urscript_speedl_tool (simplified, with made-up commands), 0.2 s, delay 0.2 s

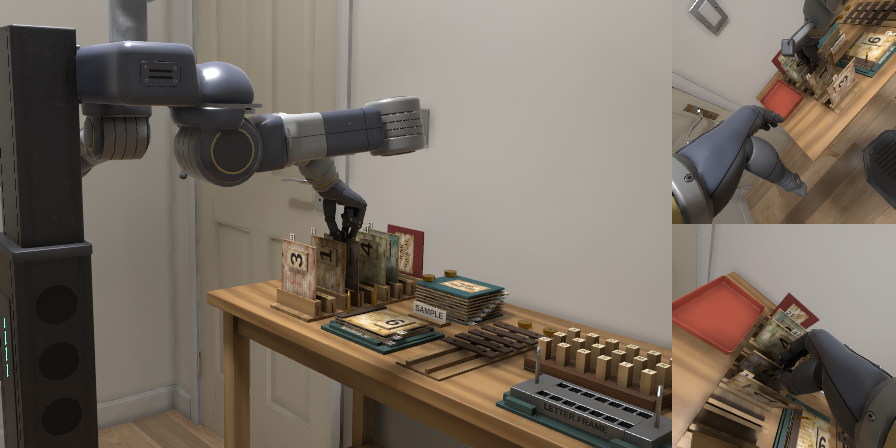R 16 308 1537, 0 100 0, 77 0 64, 0, tips 16 42 123, 23 55 125, 6 54 125, -10 36 64, -21 41 53. L -267 184 1586, -10 99 -7, -92 -12 -37, 96, tips 15 12 123, 21 -106 124, 4 -106 125, -13 -107 122, -28 -104 102. Base. Camera 443, 0 18 98, 100 -2 0

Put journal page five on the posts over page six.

right: speedl(in_tool([0.002, 0.001, -0.057, 0.00, 0.00, 0.00]), a=5)
right: rq_move(255)
right: set_thumb([0.000, 0.000, 0.000])
right: set_index([0.000, 0.000, 0.000])
right: set_middle([0.000, 0.000, 0.000])
right: set_ring([0.000, 0.000, 0.000])
right: set_little([0.000, 0.000, 0.000])
left: speedl(in_tool([-0.002, -0.002, 0.001, 0.00, 0.00, 0.00]), a=5)
left: rq_move(0)
left: set_thumb([0.000, 0.000, 0.000])
left: set_index([0.000, 0.000, 0.000])
left: set_middle([0.000, 0.000, 0.000])
left: set_ring([0.000, 0.000, 0.000])
left: set_little([0.000, 0.000, 0.000])
set_base([0.000, 0.000, 0.00])
